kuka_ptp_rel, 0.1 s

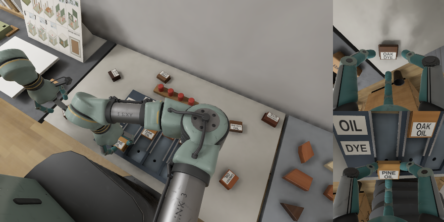R joints 85 -8 -97 109 -130 109 17, 297 110 58, 1 -7 -100, -41 -91 6, 46, tips 0 -34 147, 30 18 147, -20 12 144. L joints 99 91 -112 137 -130 97 -72, 274 408 58, 0 0 -100, 3 -100 0, 67, tips 0 42 146, 36 -21 147, -36 -21 147. Torso joints 389. Base. Camera 253 -149 655, 37 28 -88, 58 -81 -2

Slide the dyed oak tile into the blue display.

R: PTP_REL {A1 -0.11, A2 -0.47, A3 -0.83, A4 0.12, A5 -0.96, A6 -0.07, A7 0.76}
R: GRIP(30.5)
L: PTP_REL {A1 -1.11, A2 -0.39, A3 -0.99, A4 -0.25, A5 -0.61, A6 -2.01, A7 1.25}
L: GRIP(67.2)
